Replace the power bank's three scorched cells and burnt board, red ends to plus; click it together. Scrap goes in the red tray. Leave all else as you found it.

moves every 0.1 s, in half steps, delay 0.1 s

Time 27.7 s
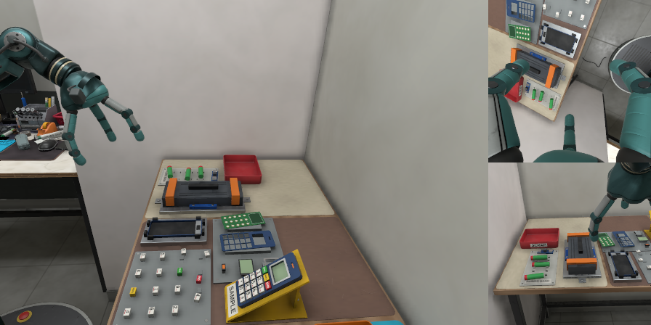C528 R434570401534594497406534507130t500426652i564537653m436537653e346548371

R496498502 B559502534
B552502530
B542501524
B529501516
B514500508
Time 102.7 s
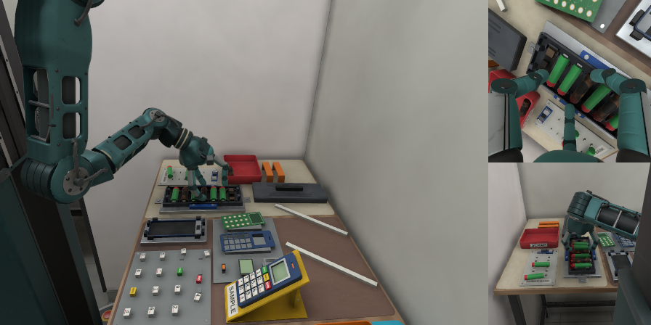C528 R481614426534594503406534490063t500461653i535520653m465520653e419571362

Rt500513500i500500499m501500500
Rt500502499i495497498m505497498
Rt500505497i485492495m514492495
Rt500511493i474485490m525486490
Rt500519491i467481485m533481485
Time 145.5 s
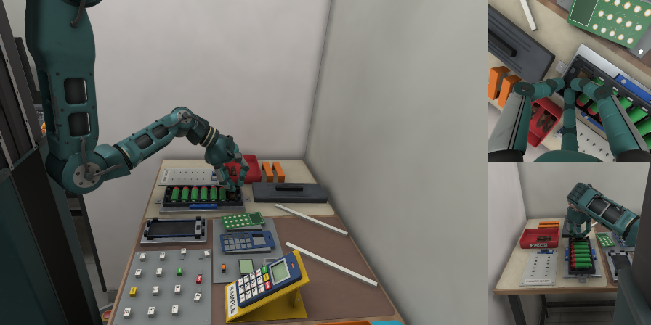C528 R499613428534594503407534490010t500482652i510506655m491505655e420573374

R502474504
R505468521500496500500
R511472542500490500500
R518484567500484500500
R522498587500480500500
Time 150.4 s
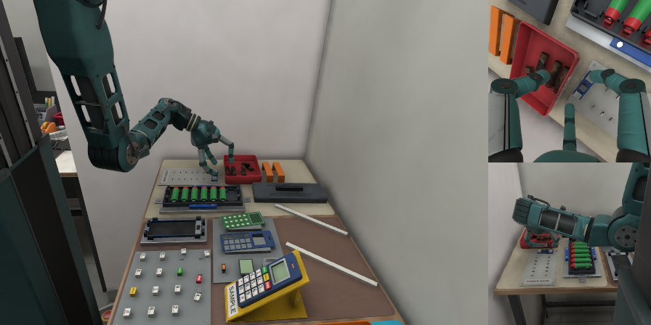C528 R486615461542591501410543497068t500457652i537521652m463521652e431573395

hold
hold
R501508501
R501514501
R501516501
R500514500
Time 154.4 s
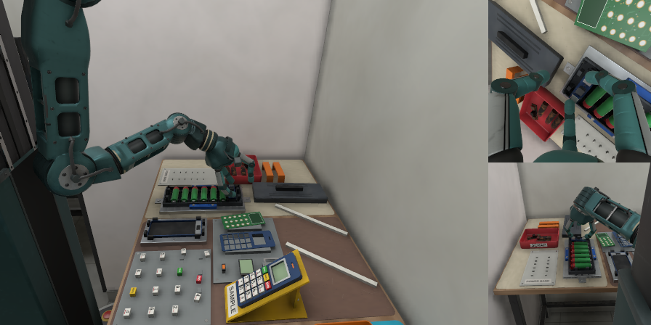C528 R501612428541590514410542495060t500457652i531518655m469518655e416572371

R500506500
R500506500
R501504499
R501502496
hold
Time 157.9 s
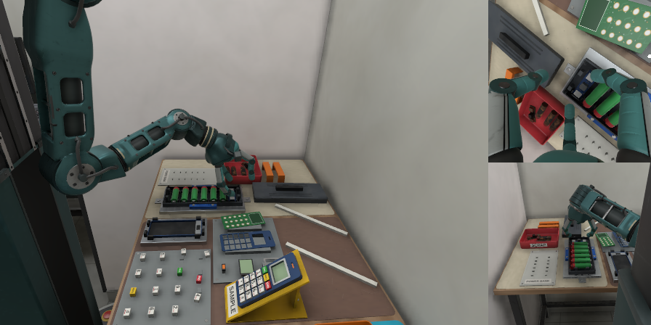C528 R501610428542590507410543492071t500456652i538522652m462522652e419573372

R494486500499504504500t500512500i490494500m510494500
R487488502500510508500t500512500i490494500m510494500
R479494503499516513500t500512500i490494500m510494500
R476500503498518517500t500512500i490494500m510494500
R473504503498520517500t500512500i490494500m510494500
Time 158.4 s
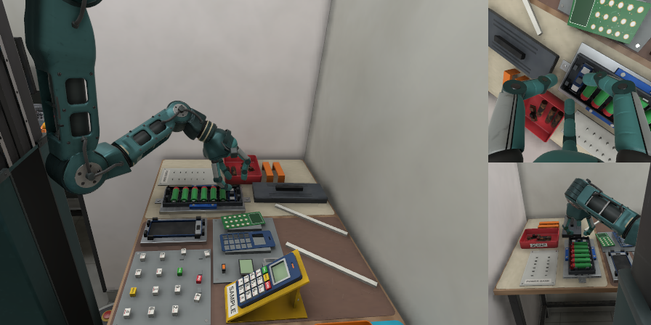C528 R497608428533594502406533502035t500476652i523513653m477513653e422573375

R473504503498520517500t500507500i490494500m510494500
R473504500500520518500t500505500i496497500m505497500
R475504501500520518500t500503500i495497500m505497500
R475504501501520517500t500506498i494496497m506496497
R475504501501520517500t500501500i498499500m502499500
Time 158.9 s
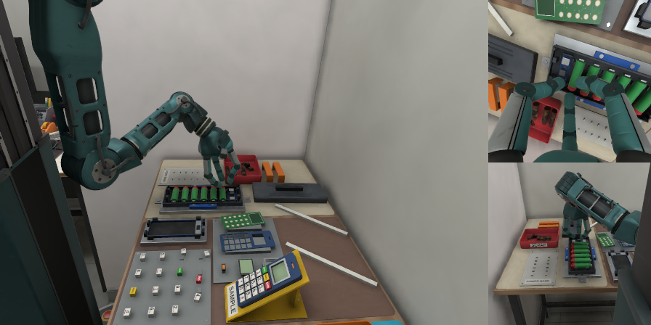C528 R490609429520598498404520518017t500483652i515509652m485508652e426574380

R473504500502520518500
R473502500502520518500
R476504500504520517500
R476508500505520515500
R479510500504518514500
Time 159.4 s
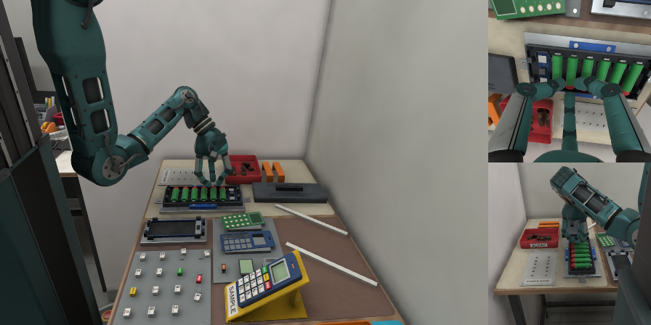C528 R482611429504600499407504536016t500483652i514508652m486508653e428574384

R487514499502512510500
R494518500
R497514500
hold
hold
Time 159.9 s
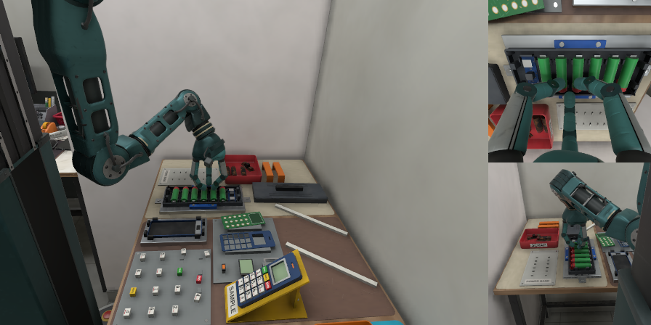C528 R480614429500600500409500541016t500483652i514508652m486508653e428574384

hold
R500506500
R500512500
R500514500
R500514500
R500518500
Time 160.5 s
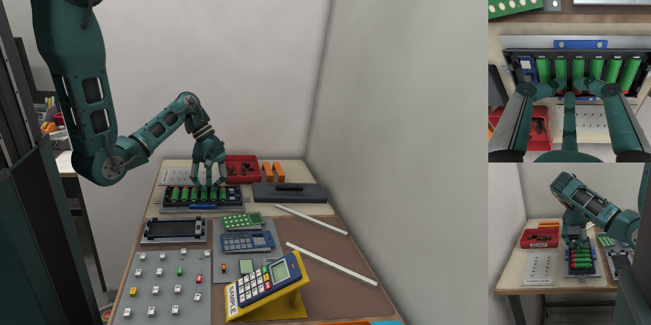C528 R480615429501600500409501541016t500484652i515508652m486508653e428574383

R500524500
Ri500500501
R500524500500500503500
Rt500499502i500500502
Rt500498502
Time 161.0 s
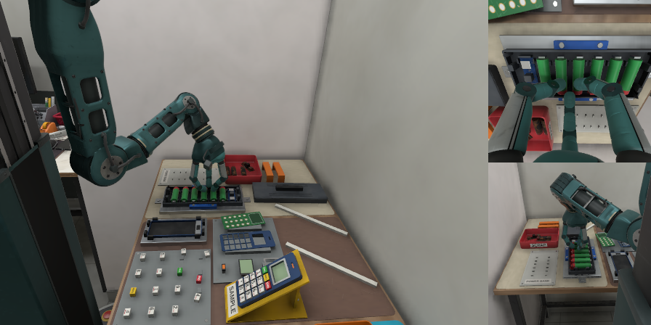C528 R480616429501600500409501541015t500485651i514508651m486508653e428574383

R499522501
R499514501
R499502501t500497503i501501503
R499484501
R499466501t500497502i502501502
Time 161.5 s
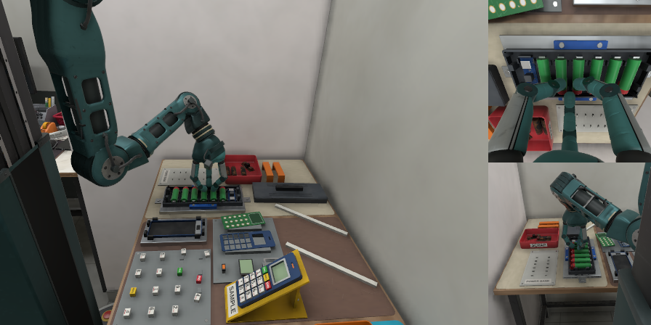C528 R480613429500600500409500541017t500482654i515508654m486508653e428574384

R500462500t500500499i500500499
R500470497
R500484497t500501499
hold
hold
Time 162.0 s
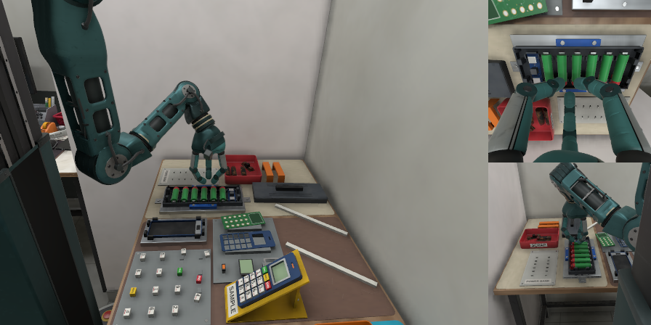C528 R480608429500600500409500541016t500483653i514508653m486508653e429574385

hold
Rm499500500
Rt500491503i509505503m491505503
Rt500469506i527516506m472516506
Rt500450504i547527503m454527503
Rt500450499i550529497m451529497
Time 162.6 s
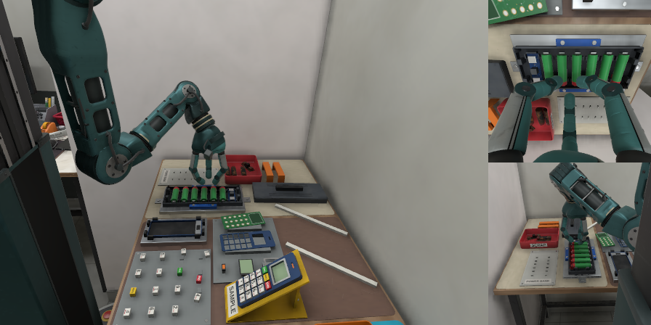C528 R480608429500600500409500541051t500465658i529517658m471517657e429574385

Rt500462494i536521494m464521494
Rt500477494
Rt500488496
Rt500494498
hold
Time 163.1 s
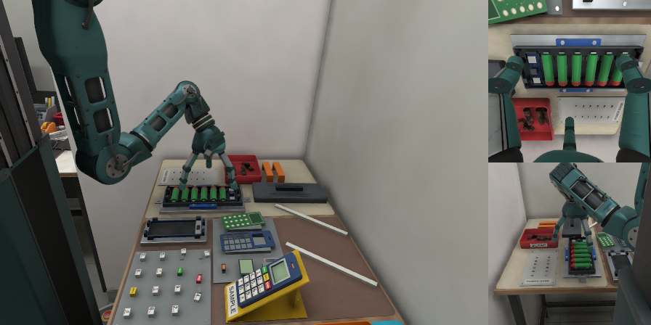C528 R480608429500600500409500541148t500415652i572542653m428542653e429574385

Rt500499500
Rt500502501
R498504490497500500500
R496510478493500499500t500502500
R492518458486500498500
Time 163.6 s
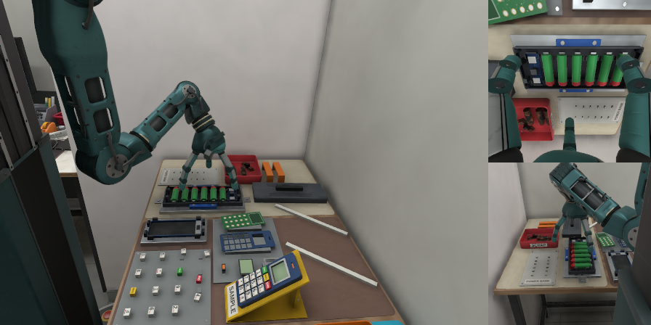C528 R480609427500600499409500541148t500416653i572542653m427542653e429574384

R490524445481500497500
R493520448483500498500
R496514459490500499500
R498506472494500500500
R501502484
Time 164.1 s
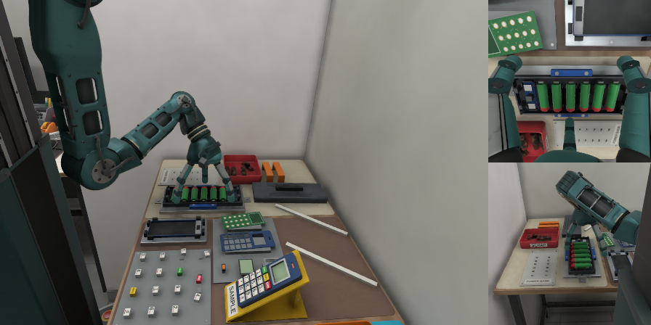C528 R478613415501599487409506541148t500416652i572542653m427542653e424574378

R501500501
R502500513
R516500515
R532500510
R534500501
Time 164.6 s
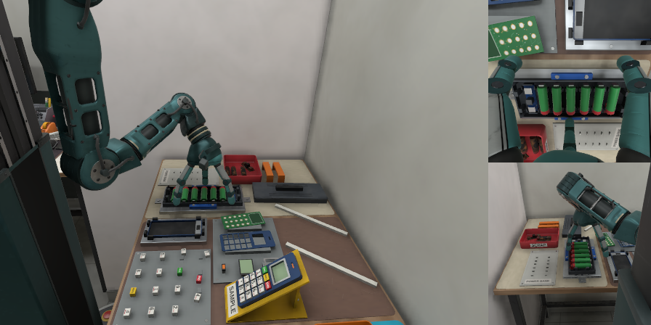C528 R481613416501599486409507541148t500416652i572542653m427542652e426574381

R527500494
R516500491
R506500490
hold
hold
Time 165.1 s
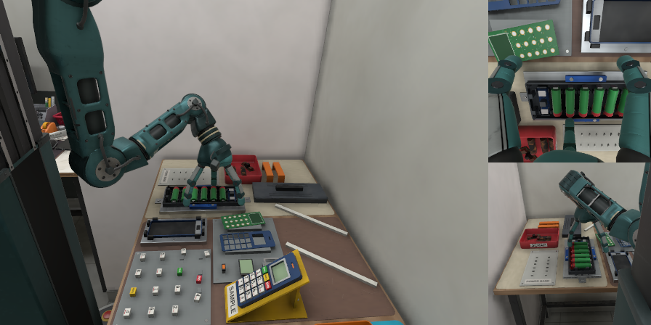C528 R486613415501599486409507541148t500416652i572542653m426543652e427574382

hold
R499496504
R499492510
R505478510
R509468505
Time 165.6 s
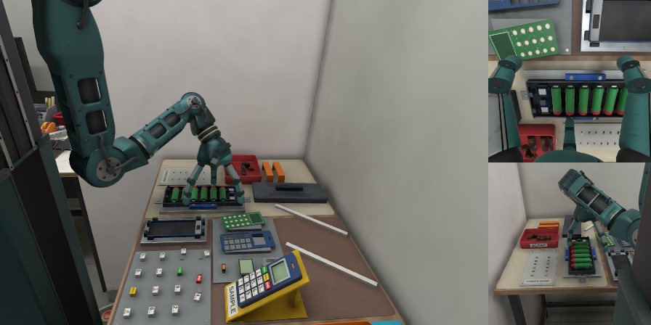C528 R486611416501599486409507541148t500416652i572542653m427542652e428574383

R511468502
R507476501
R503488500
hold
R500500500
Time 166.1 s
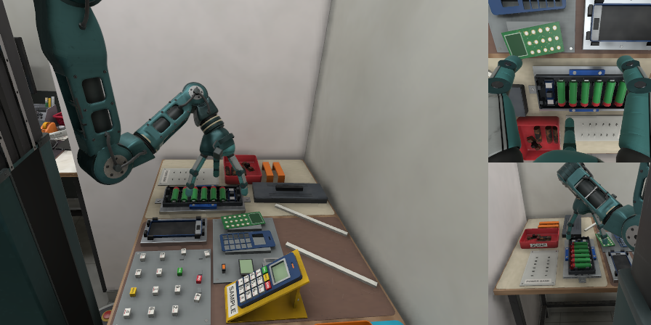C528 R487606416501599486409507541148t500416652i572542653m427542652e430574385

hold
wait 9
R501494501501496499500t500503500i498499499m503498500
R502492504501492496500t500509500i493496499m508496500
R499496510501484490500t500512500i490494500m510494500
R499504516501478487500t500511500i490494500m510494500
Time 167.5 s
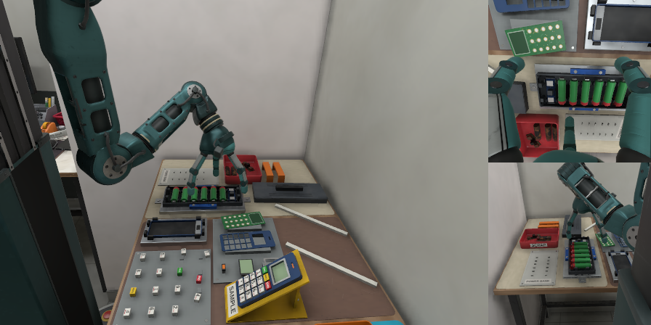C528 R488605418505599487407510535135t500424653i566538653m434538653e429574384

R498508517502472486500t500507500i490494500m510494500
R500508518503470484500t500505500i490494500m510494500
R500508518505470483500t500504500i490494500m510494500
R500508518505470483500t500506500i490494500m510494500
R500508518506472484500t500507500i490494500m510494500
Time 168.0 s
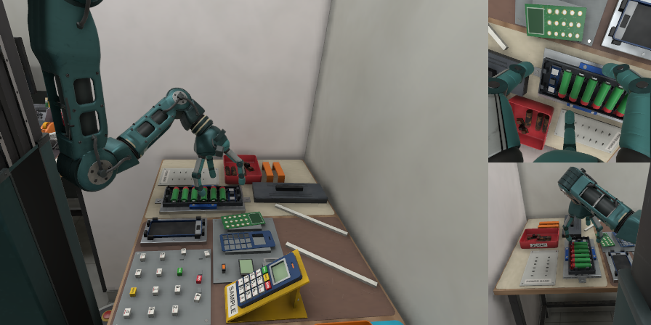C528 R488607423522597493403523510106t500434653i551530653m449530653e423573376

R502508518508472485500t500508500i490494500m510494500
R501508517508474485500t500509500i496498500m508495500
R499510516506476487500t500509500i496498500m504498500
R499514510504484493500t500509500i497498500m503498500
R500516503t500508500
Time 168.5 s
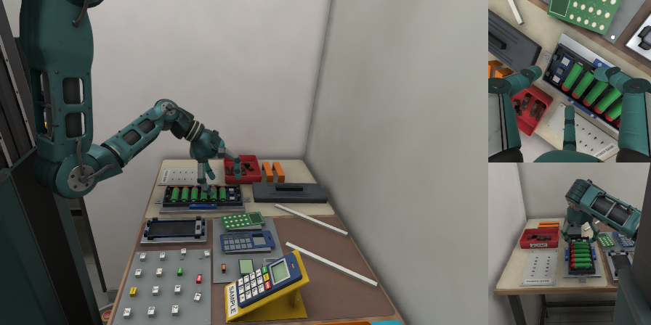C528 R488610427534594504406534491081t500449653i542524653m459524653e419572368

R500512500t500501499i495497499m506497499
R500504500501500499500t500509499i485491497m515491497
Rt500502500i498499500m502499500
R501500499i503502501m496502501
hold
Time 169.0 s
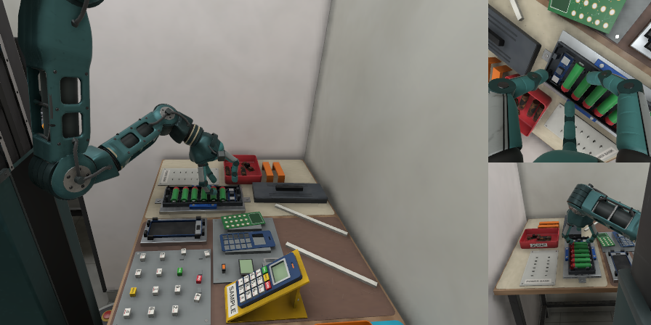C528 R488611427534594504407534491068t500454652i536521652m465520652e418572367

hold
R500506500m498501500
R499512501499500501500
R499514501
R500512500
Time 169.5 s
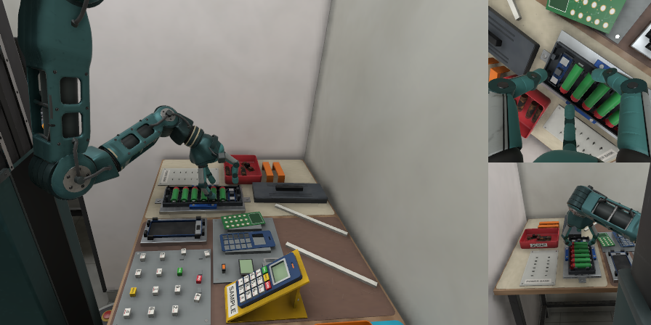C528 R488613427534594504406534491075t500453652i540523653m460523653e418572367

hold
hold
hold
R500502500t500506500i495497500m505497500
R500504500t500511500i490494500m510494500
R500504500t500512500i489494500m511494500
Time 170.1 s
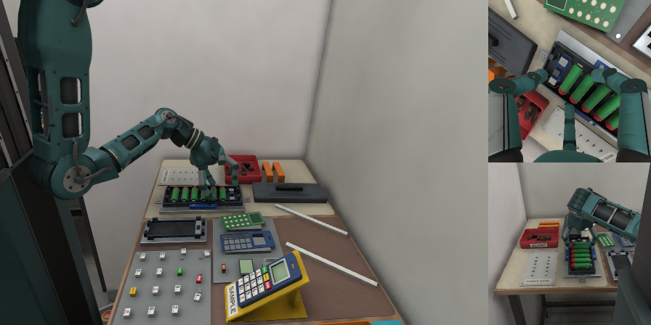C528 R489614427534594504406534491063t500461653i535520653m465520653e418572367

Rt500512500i489494500m511494500
Rt500512500i499500499m499500499
Rt500504500i497498499m503498499
Rt500503498i489494496m511494496
Rt500509495i478487492m522487492
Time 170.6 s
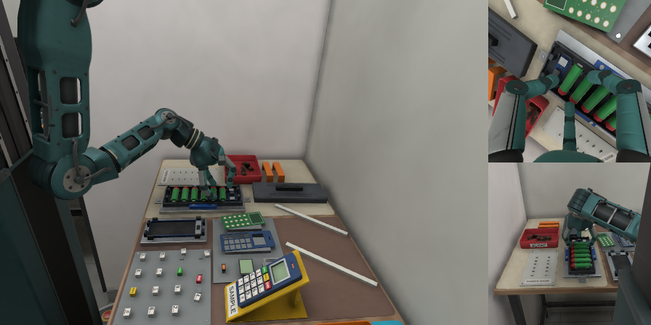C528 R488614427534594504406534491055t500471652i534520653m466520653e418572367

Rt500518491i468482485m532482485
Rt500517492i467481484m533481484
Rt500509495
Rt500501500
hold
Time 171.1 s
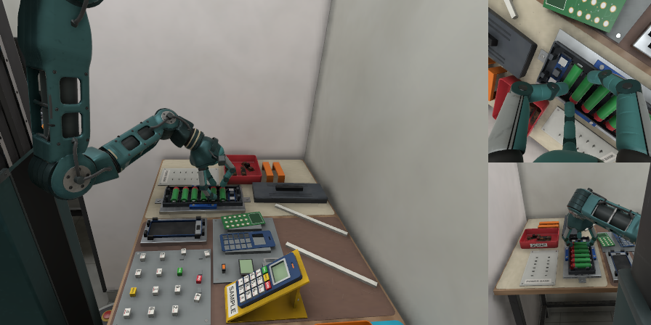C528 R488614427533594504406534491044t500488645i534520653m466520653e418572367

hold
R500498500
R500494500
R500490500
R500486500
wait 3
